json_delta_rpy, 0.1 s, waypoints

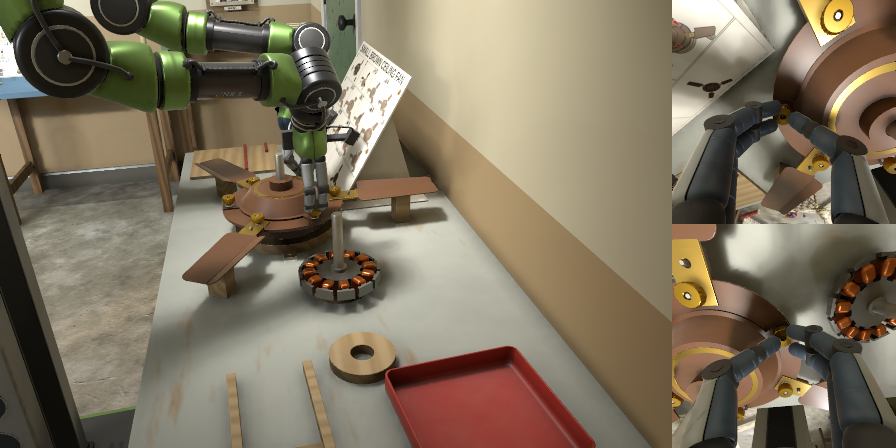R 474 -63 94, -1 -6 -100, -1 -100 6, 7, tips 0 -12 142, 12 11 145, -12 12 146. L 486 107 94, 5 4 -100, -69 -72 -7, 9, tips 0 13 142, 12 -11 144, -12 -14 144. Base. Camera 312 -995 526, 19 87 -45, 97 -23 -4

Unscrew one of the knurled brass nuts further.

{"right": {"position": {"x": 2.4, "y": 0.3, "z": -6.9}, "rotation": {"roll": 0.7, "pitch": -0.3, "yaw": -42.5}, "grip": 0.10, "thumb": {"thumb_x": 0.0, "thumb_y": -7.8, "thumb_z": 3.8}, "index": {"index_x": 0.0, "index_y": -1.3, "index_z": 2.0}, "middle": {"middle_x": 0.0, "middle_y": -2.7, "middle_z": 1.2}}, "left": {"position": {"x": -1.4, "y": 0.8, "z": -6.2}, "rotation": {"roll": -0.2, "pitch": 1.0, "yaw": -18.6}, "grip": 0.09, "thumb": {"thumb_x": 0.0, "thumb_y": 1.9, "thumb_z": 2.5}, "index": {"index_x": 0.0, "index_y": -2.3, "index_z": 1.7}, "middle": {"middle_x": 0.0, "middle_y": -0.4, "middle_z": 2.2}}, "base": {"forward": 0.3, "left": 0.4, "turn_left": 0.0}}
